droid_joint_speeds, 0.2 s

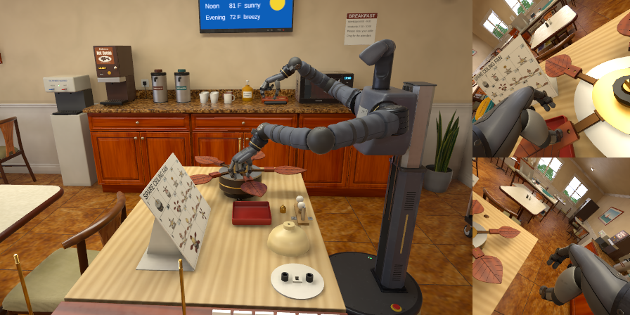R joints 117 77 -87 111 80 -77 35, 520 -370 1178, 18 0 -98, 98 0 18, 44, tips 15 17 124, 24 76 126, 6 77 126, -10 41 66, -22 39 60. L joints 82 30 -91 87 47 -77 81, 651 146 905, 0 0 -100, -95 -32 0, 45, tips 15 -17 124, 23 -76 125, 6 -77 125, -10 -40 66, -21 -39 59. Torso joints 669. Base. Camera 576 1483 1437, 7 -95 -32, -100 -7 -1

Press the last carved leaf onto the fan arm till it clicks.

[0.00, 0.00, 0.00, 0.00, 0.00, 0.00, 0.01, 0.54, 0.000, 0.000, 0.000, 0.000, 0.000, 0.000, 0.000, 0.000, 0.000, 0.000, 0.000, 0.000, 0.000, 0.000, 0.000, 0.01, 0.01, 0.00, 0.00, 0.01, 0.00, -0.01, 0.53, 0.000, 0.000, 0.000, 0.000, 0.000, 0.000, 0.000, 0.000, 0.000, 0.000, 0.000, 0.000, 0.000, 0.000, 0.000, 0.000, 0.000, 0.000, 0.00]
